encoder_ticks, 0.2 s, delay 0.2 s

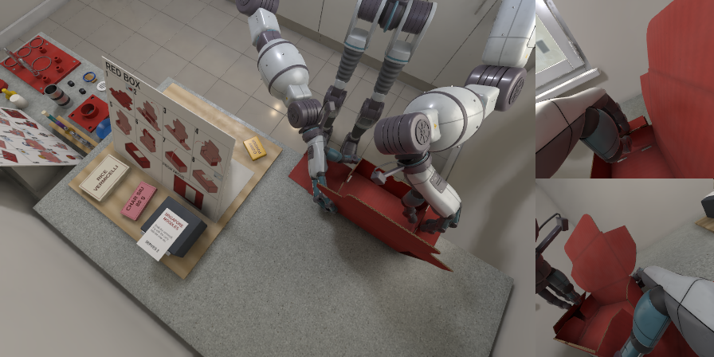R joints 33 32 -55 93 21 -10 95, 670 65 890, 13 93 -34, 99 -13 3, 119, tips 19 -27 144, 30 151 138, 6 145 146. L joints 40 16 -34 93 -23 -115 93, 724 245 957, 20 19 -96, -18 -96 -22, 14, tips 22 -44 150, 30 -75 152, 6 -82 153. Torso joints 568. Base. Camera 1010 -28 1620, -33 -17 -93, -41 91 -2
2424,2407,1421,3105,2288,1937,3132,119,19,-27,144,30,151,138,6,145,146,2505,2235,1667,3103,1789,740,3112,14,22,-44,150,30,-75,152,6,-82,153,568,0,0,2048

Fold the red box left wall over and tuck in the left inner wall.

2425,2407,1420,3104,2288,1939,3132,119,19,-15,149,30,146,141,8,139,148,2498,2189,1687,3069,1706,743,3057,34,21,-31,154,30,-85,155,6,-86,155,569,0,0,2048
